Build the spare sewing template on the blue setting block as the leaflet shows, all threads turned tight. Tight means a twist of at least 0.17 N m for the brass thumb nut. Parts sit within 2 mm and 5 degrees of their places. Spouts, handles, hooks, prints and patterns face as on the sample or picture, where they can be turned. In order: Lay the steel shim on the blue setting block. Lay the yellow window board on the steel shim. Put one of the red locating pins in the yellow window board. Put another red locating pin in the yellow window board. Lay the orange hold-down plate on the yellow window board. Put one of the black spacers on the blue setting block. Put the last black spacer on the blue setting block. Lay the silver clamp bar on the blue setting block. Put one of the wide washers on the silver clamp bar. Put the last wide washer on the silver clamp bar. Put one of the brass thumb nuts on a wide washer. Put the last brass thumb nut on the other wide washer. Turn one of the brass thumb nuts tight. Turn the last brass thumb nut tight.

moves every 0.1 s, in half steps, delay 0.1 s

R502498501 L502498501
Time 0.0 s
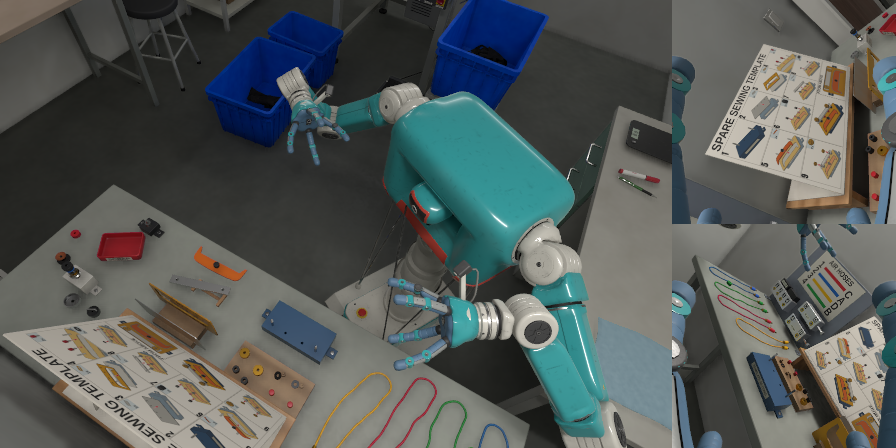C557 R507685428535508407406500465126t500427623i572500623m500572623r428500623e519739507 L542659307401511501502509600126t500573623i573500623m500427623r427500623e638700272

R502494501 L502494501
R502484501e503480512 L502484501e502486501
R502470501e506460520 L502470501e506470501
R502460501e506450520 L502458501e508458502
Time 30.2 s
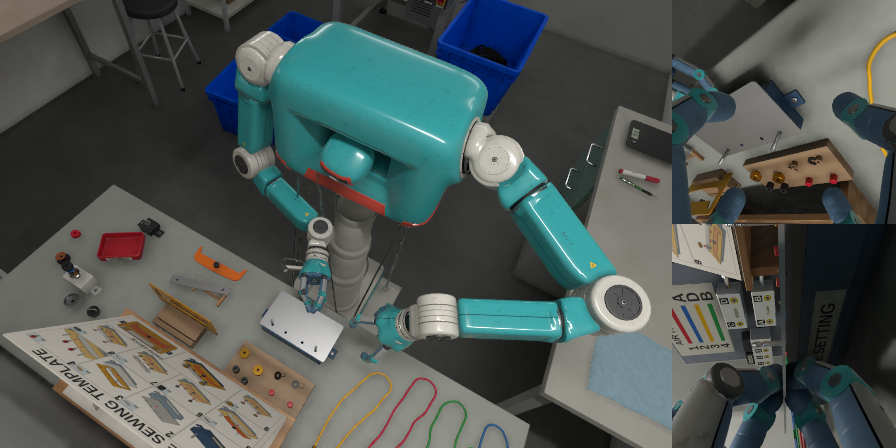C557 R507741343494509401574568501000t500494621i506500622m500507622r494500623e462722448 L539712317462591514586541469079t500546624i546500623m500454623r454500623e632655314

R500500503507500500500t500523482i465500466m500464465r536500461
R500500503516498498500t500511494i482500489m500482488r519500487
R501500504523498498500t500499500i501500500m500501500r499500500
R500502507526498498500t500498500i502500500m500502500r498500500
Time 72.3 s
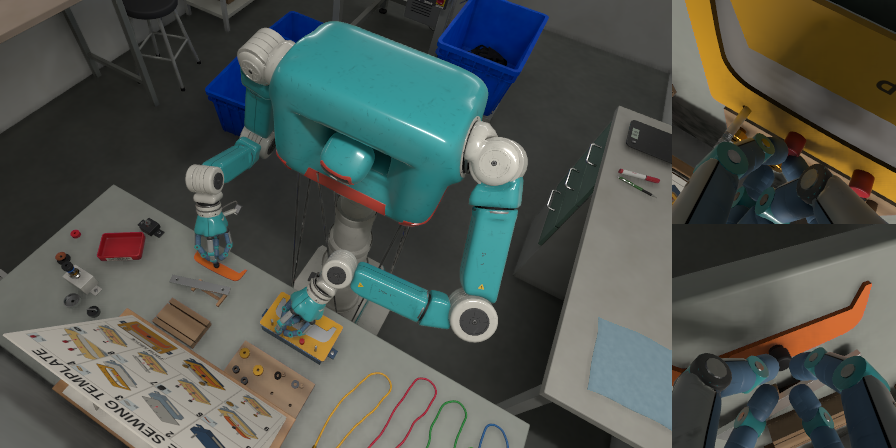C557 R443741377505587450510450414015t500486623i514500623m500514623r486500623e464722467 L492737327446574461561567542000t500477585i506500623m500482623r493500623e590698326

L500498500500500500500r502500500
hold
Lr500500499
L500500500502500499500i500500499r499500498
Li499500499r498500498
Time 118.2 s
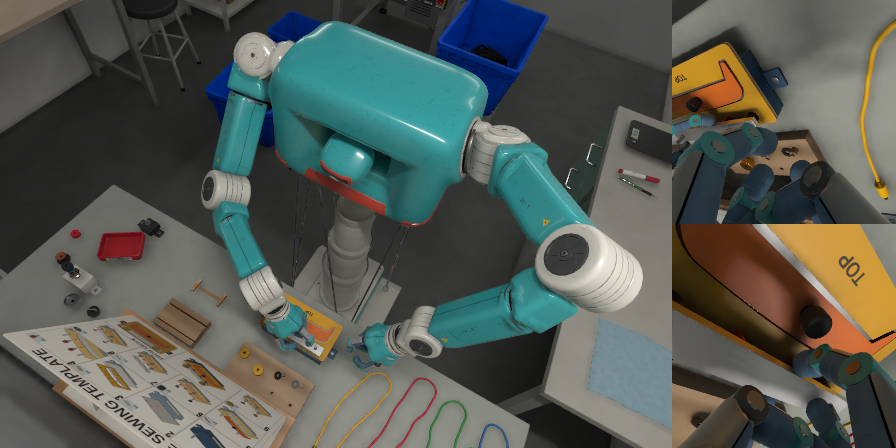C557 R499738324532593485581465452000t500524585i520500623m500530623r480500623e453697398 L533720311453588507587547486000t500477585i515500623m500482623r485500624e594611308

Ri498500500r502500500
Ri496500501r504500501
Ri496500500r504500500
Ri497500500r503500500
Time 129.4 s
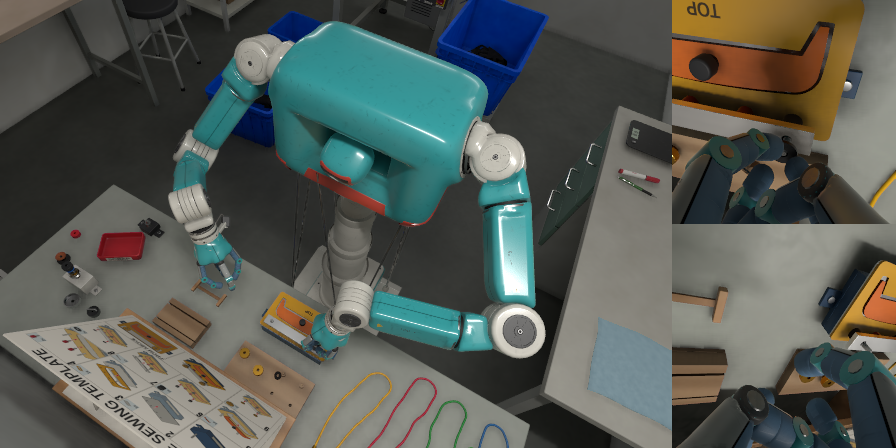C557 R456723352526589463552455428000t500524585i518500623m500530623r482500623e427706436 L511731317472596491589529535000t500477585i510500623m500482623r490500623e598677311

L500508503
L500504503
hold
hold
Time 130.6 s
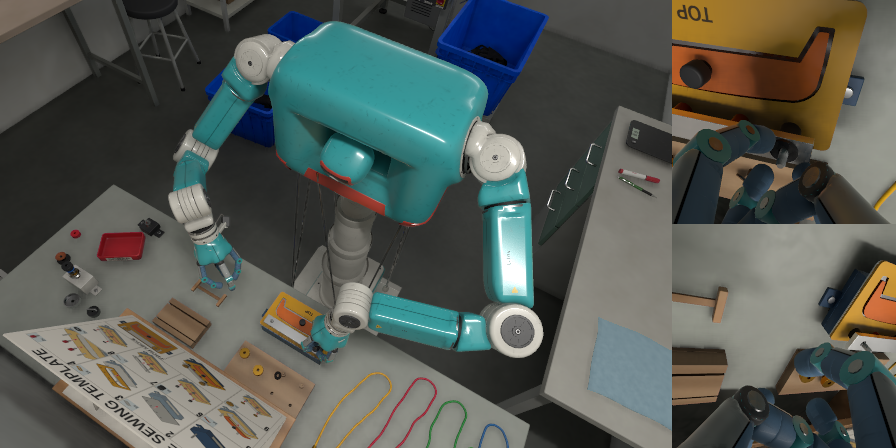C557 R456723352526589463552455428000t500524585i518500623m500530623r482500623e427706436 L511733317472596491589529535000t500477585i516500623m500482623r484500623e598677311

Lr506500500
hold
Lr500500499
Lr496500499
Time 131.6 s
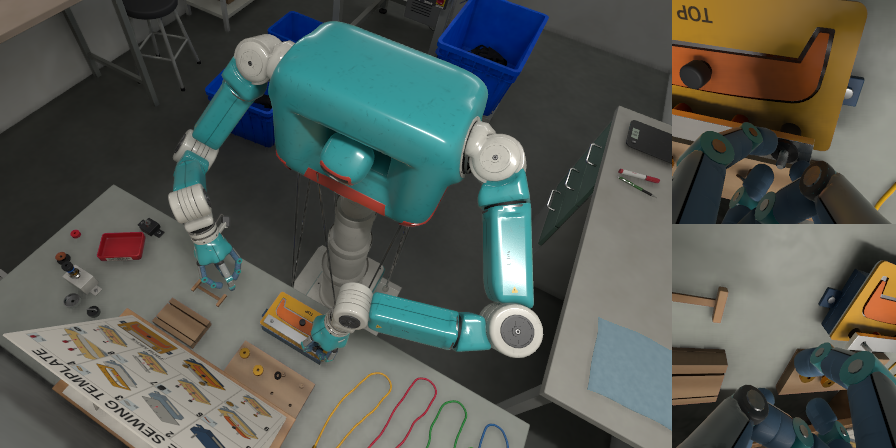C557 R456723352526589463552455428000t500524585i518500623m500530623r482500623e427706436 L511733317472596491589529535000t500477585i515500623m500482623r486500623e598677311

hold
hold
Lr497500501
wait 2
Lr497500500
hold
Lr497500500
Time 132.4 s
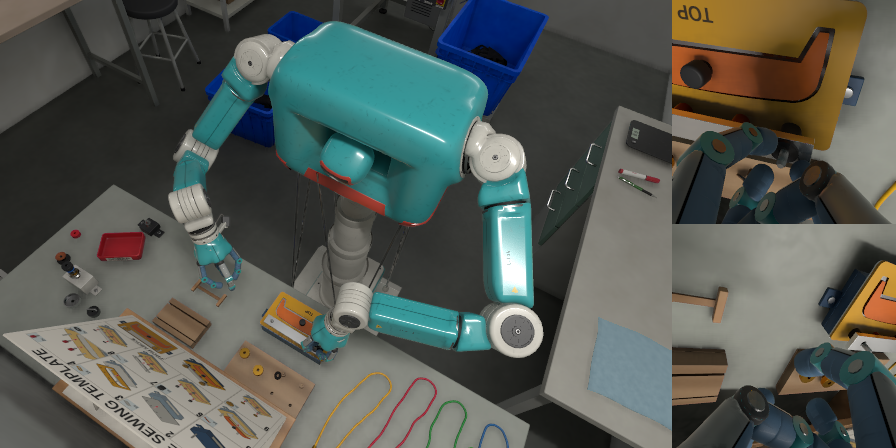C557 R456723352526589463552455428000t500523585i518500623m500530623r482500623e427706436 L511733317472596491589529535000t500477585i515500623m500482623r485500623e598677311

L500494500
L500486500
L490480493500500497500r501500501
L469482478501502492500r502500500e457478489
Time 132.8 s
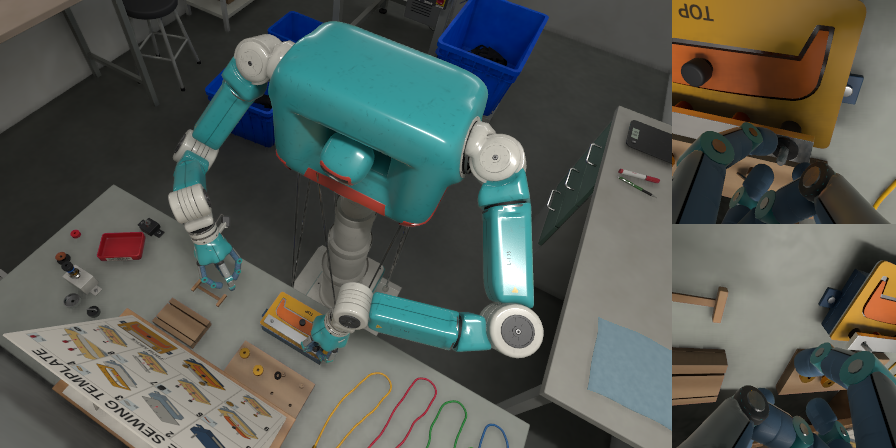C557 R456723352526589463552455428000t500524585i518500623m500530623r482500623e427706436 L511732316472596492589529535000t500477585i515500623m500482623r483500623e596676311

L449488463502506486500
L435496451503508483500
L433506452503508483500
L443518462503508483500
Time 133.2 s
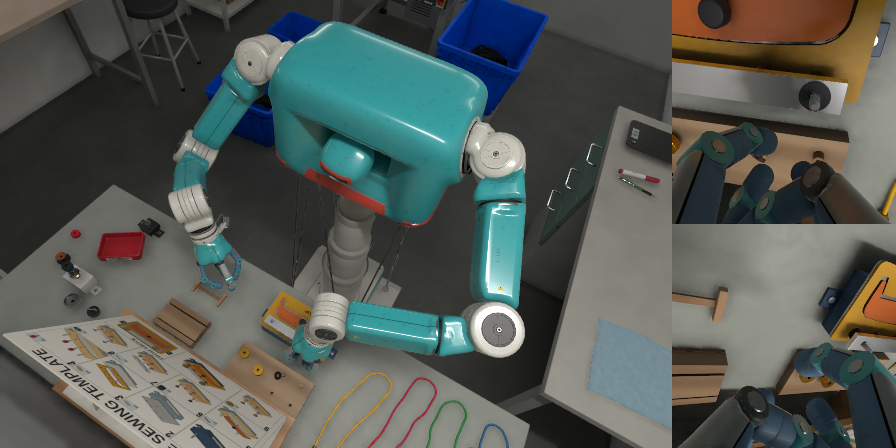C557 R456723352526589463552455428000t500524585i518500623m500530623r482500623e427706436 L499730308482598495593519532000t500477585i515500623m500482623r485500623e579672310

L458524476502506486500
L473522487500504490500
L489514495
L497504500
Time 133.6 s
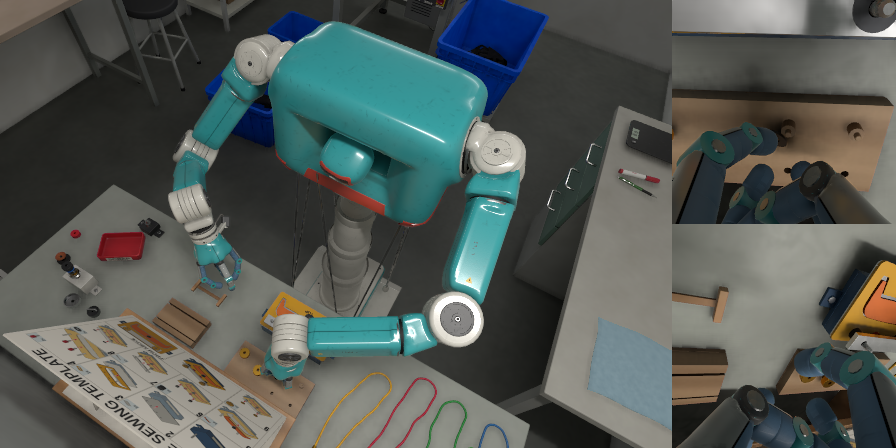C557 R456723352526589463552455428000t500524585i518500623m500530623r482500623e427706436 L491735303491600497596509528000t500477585i515500623m500482623r485500623e567672314

L501500502500500500500
hold
hold
L497504500
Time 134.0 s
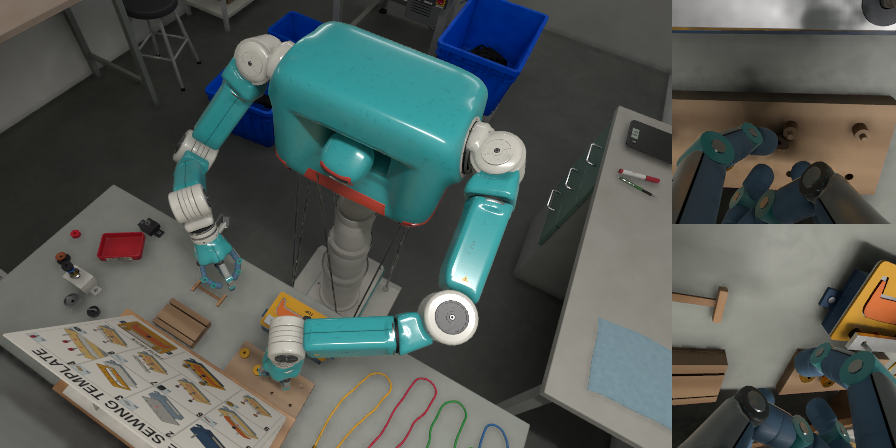C557 R456723352526589463552455428000t500524585i518500623m500530623r482500623e427706436 L491736303491600497596509528000t500477585i515500623m500482623r485500623e567672314

L493510497503502500500
L490514497
L490514497
L493514500
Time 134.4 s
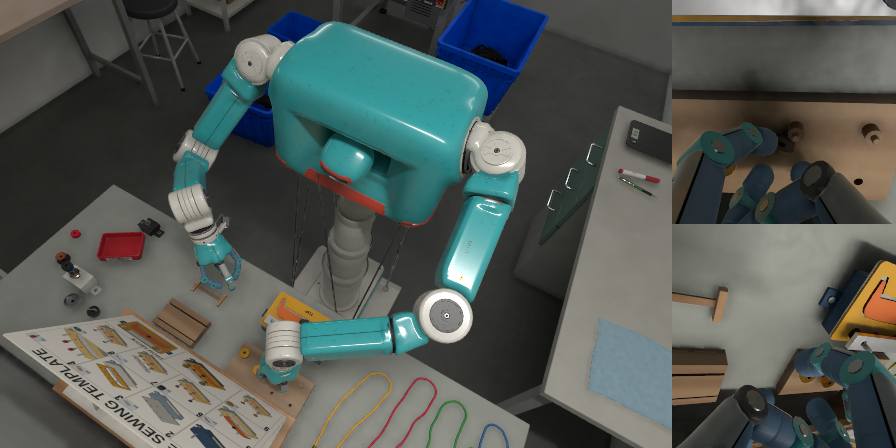C557 R456723352526589463552455428000t500524585i518500623m500530623r482500623e427706436 L489739302491600498596509527000t500477585i515500623m500482623r485500623e564673316

L494510499
L496504501
hold
hold
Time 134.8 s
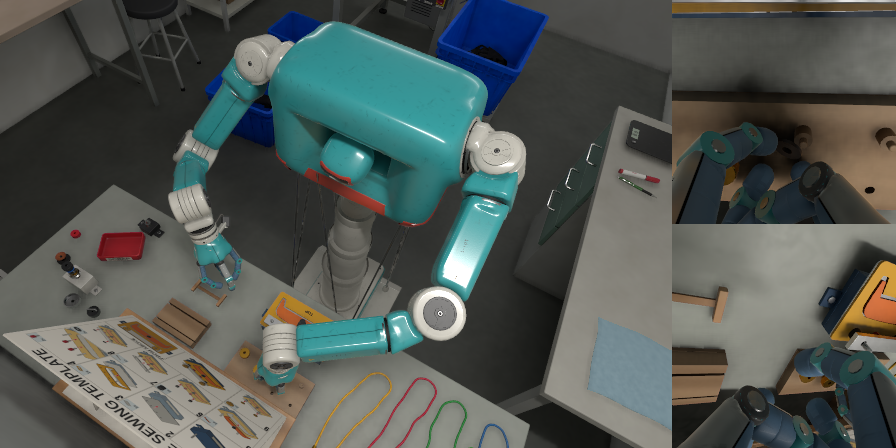C557 R456723352526589463552455428000t500524585i518500623m500530623r482500623e427706436 L488741302491600498596509527000t500477585i515500623m500482623r485500623e563674317

hold
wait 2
Li486500495r514500495
hold
Li487500495r513500495
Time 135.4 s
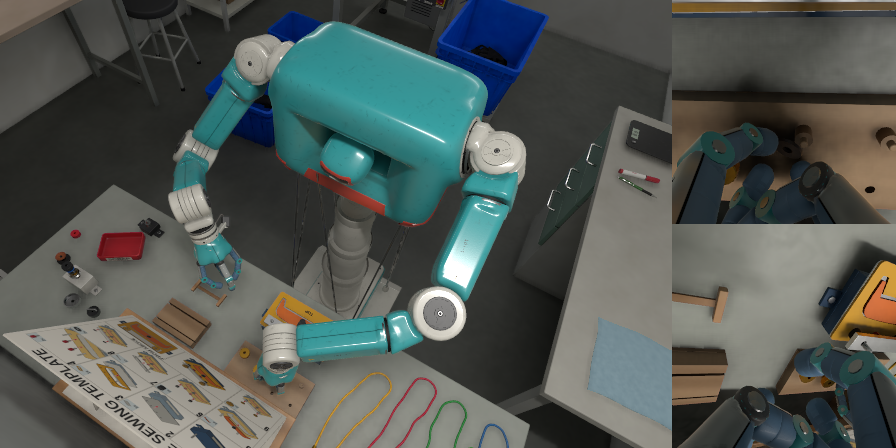C557 R456723352526589463552455428000t500524585i518500623m500530623r482500623e427706436 L488741302491600498596509527000t500477585i510500622m500482623r490500622e563674317

Li485500492r514500493
Li484500491r515500492
hold
Li485500491
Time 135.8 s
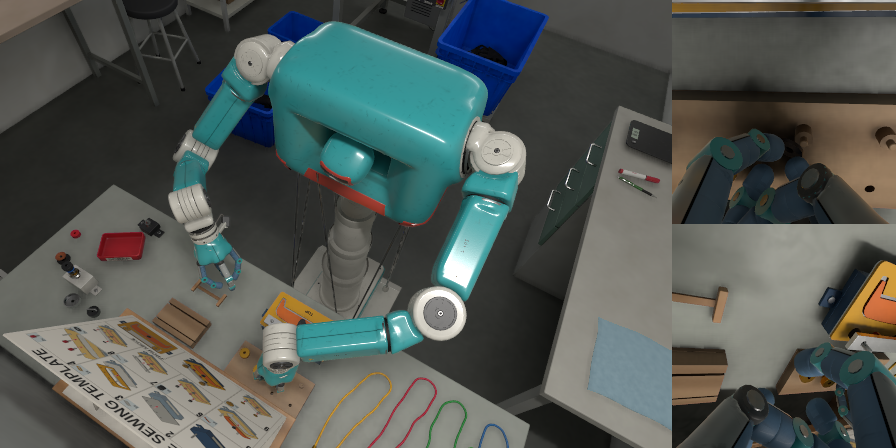C557 R456723352526589463552455428000t500524585i518500623m500530623r482500623e427706436 L488741302491600498596509527000t500477585i509500623m500482623r490500623e563674317

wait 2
L500488500
L500474503
L499460518497498507500
L498456538493498515500
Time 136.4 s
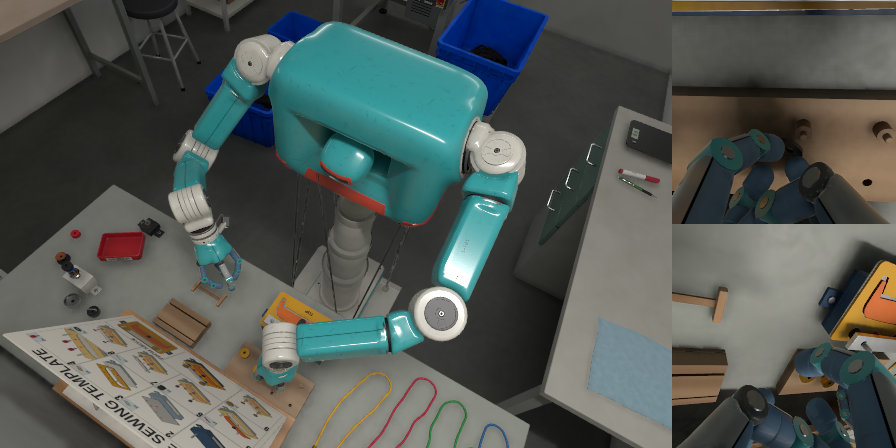C557 R456723352526589463552455428000t500524585i518500623m500530623r482500623e427706436 L488737303490600498596510527000t500477585i509500623m500482623r490500623e565672315

L497462557489496523500
L493470572487494529500
L492474580486494532500
L493474579486496535500e531522502
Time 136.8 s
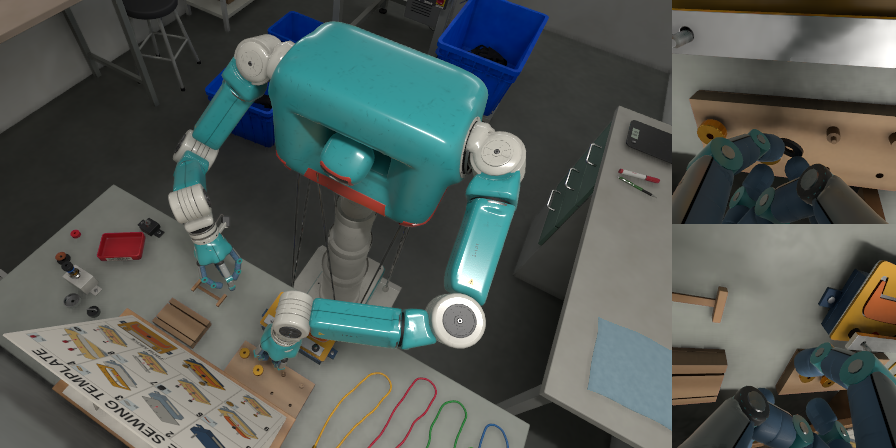C557 R456723352526589463552455428000t500524585i518500623m500530623r482500623e427706436 L486730315473596489591529529000t500477585i509500623m500482623r490500623e573675313

L492476577486496535500e525526507
L493480572486494532500
L494496549492496526500
L498510524494498519500
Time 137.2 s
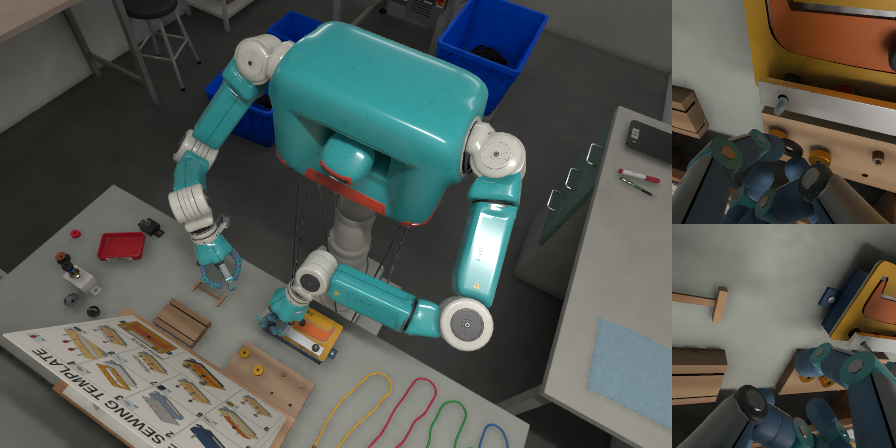C557 R456723352526589463552455428000t500524585i518500623m500530623r482500623e427706436 L484726330452585478580553527000t500477585i509500623m500482623r490500623e578682316

L500510507
hold
hold
hold
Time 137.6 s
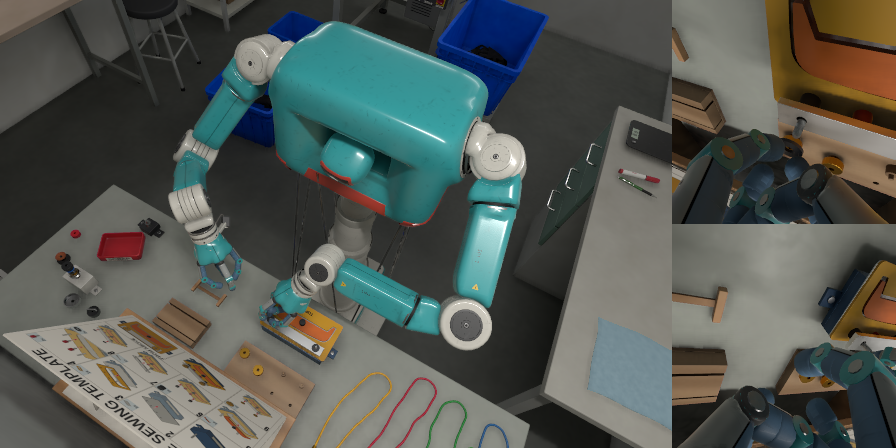C557 R456723352526589463552455428000t500524585i518500623m500530623r482500623e427706436 L484728332447581476577558527000t500477586i509500623m500482623r490500623e579684317

hold
L501498502
L502500503501500502500
L505504504502500503500
L506506501502500503500
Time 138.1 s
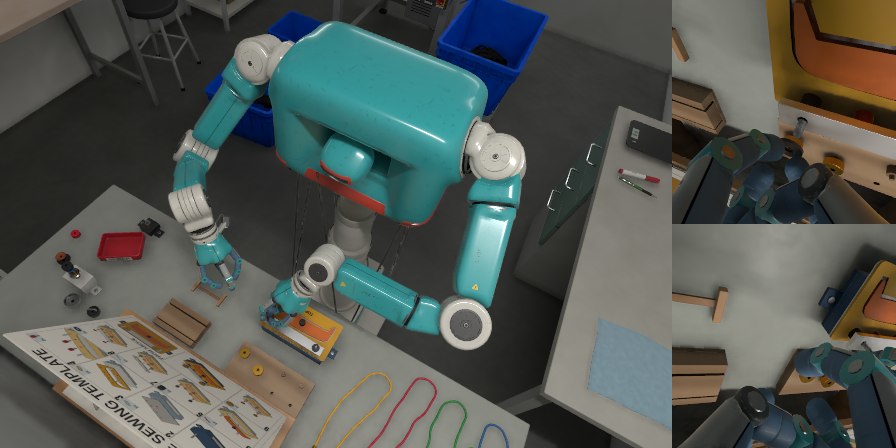C557 R456723352526589463552455428000t500524585i518500623m500530623r482500623e427706436 L484729332446581477576558527000t500477585i509500623m500482623r490500623e580684317

L504508502
L501510502
L501510502
L501508502
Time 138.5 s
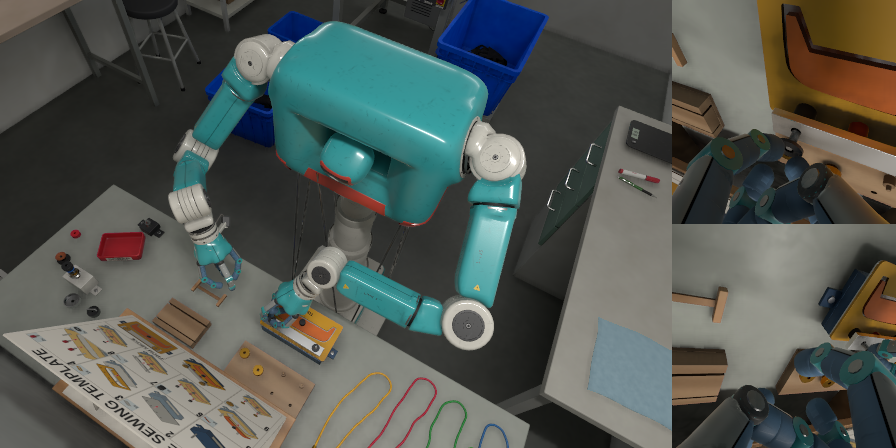C557 R456723352526589463552455428000t500524585i518500623m500530623r482500623e427706436 L484731332445581478576559528000t500477586i509500623m500482623r490500623e581686317

L501508502
L498506501
hold
L501498502
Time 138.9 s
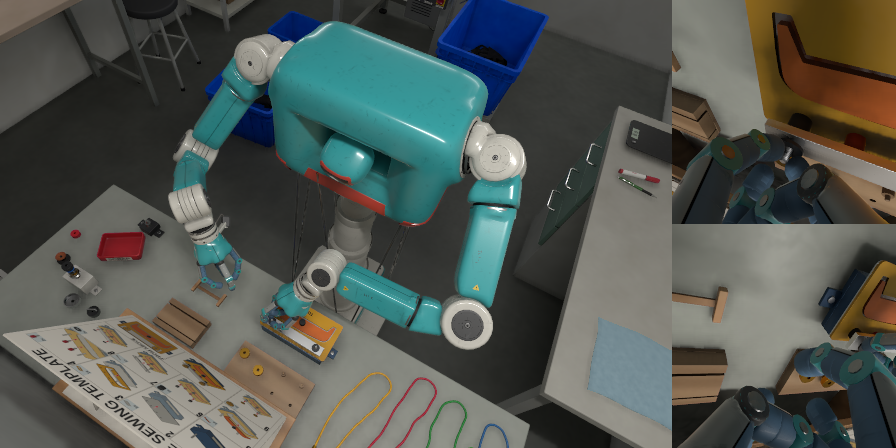C557 R456723352526589463552455428000t500524585i518500623m500530623r482500623e427706436 L484733332445581478576559528000t500477585i509500623m500482623r490500623e581687318

hold
hold
Li509500500r491500500
hold
Li509500500r491500500
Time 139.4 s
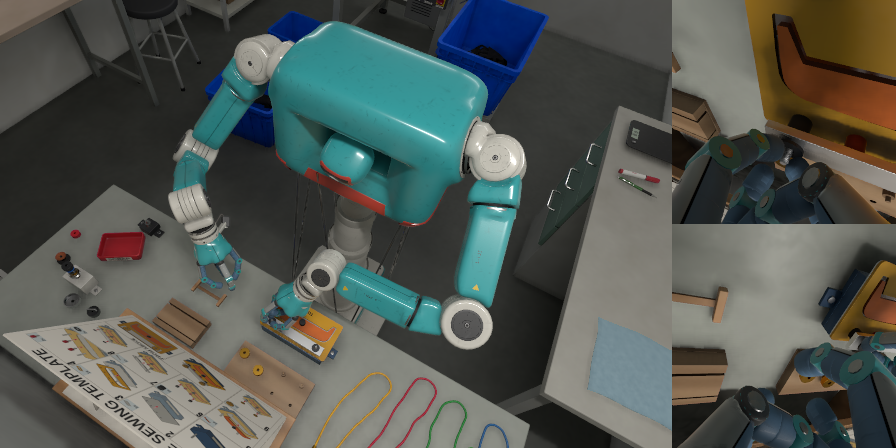C557 R456723352526589463552455428000t500523585i518500623m500530623r482500623e427706436 L484733332445581478576559528000t500477586i513500622m500482623r486500622e581687318

Li510500500r490500500
Li506500501r495500501
hold
hold
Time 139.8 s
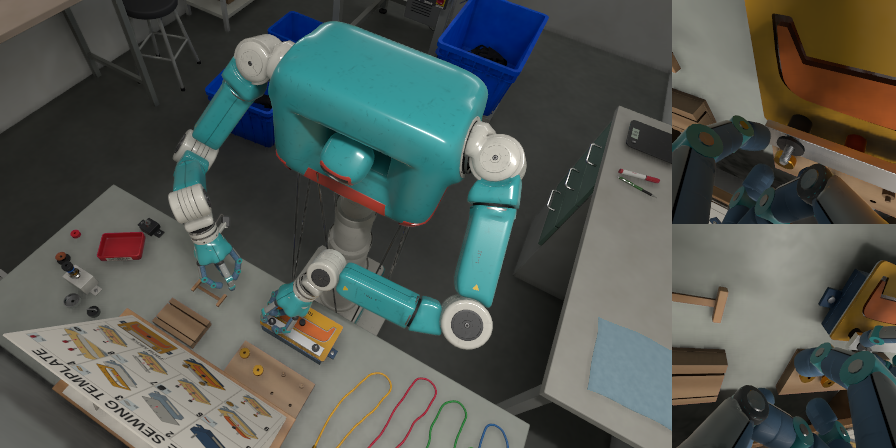C557 R456723352526589463552455428000t500524585i518500623m500530623r482500623e427706436 L484733332445581478576559528000t500477585i522500623m500482623r478500624e581687318

hold
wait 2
L502486503
L503474500500498500500
L501468482502494499500
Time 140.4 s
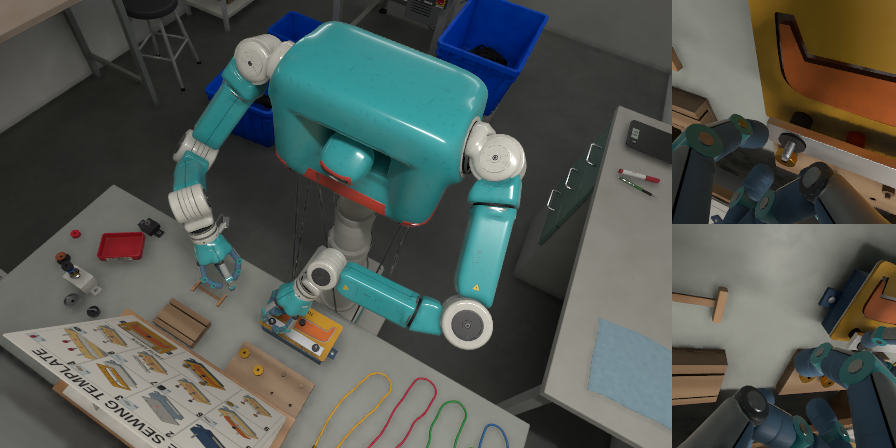C557 R456723352526589463552455428000t500524585i518500623m500530623r482500623e427706436 L485731332446581477576559528000t500477585i522500623m500482623r478500624e581686317

L498472457503488498500
L495492429505482494500e495476486
L491510410507476493500e489480491
L488526412507476493500
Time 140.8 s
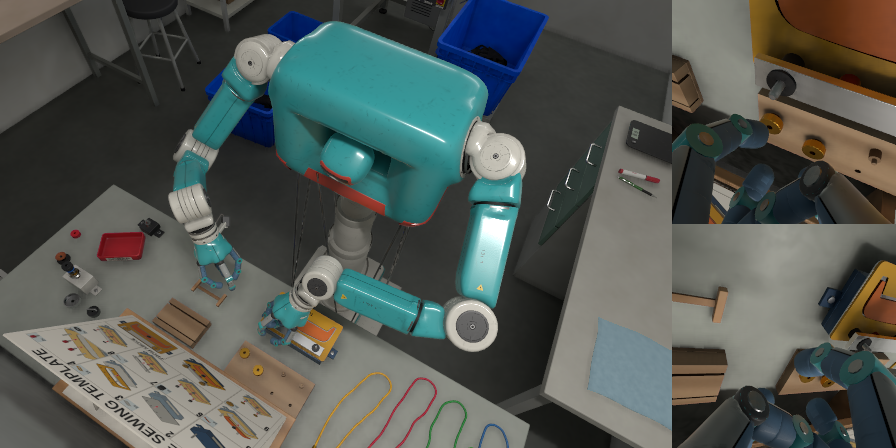C557 R456723352526589463552455428000t500523585i518500623m500530623r482500623e427706436 L484729318452584474573555540000t500477585i522500623m500482623r478500624e580681315

L485532429505478494500
L485530456501484494500
L487522482500490497500
L494512495
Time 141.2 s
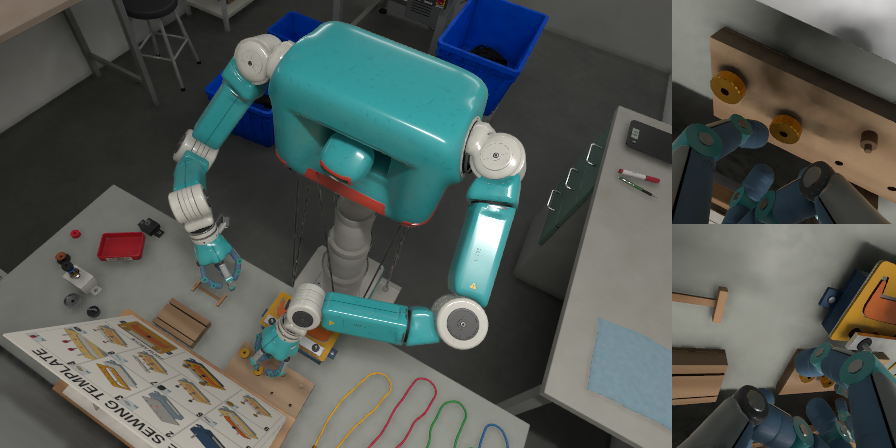C557 R456723352526589463552455428000t500524585i518500623m500530623r482500623e427706436 L481736307459586471570551550000t500477585i522500623m500482623r478500624e575682317

hold
hold
hold
L497504500
L494510499
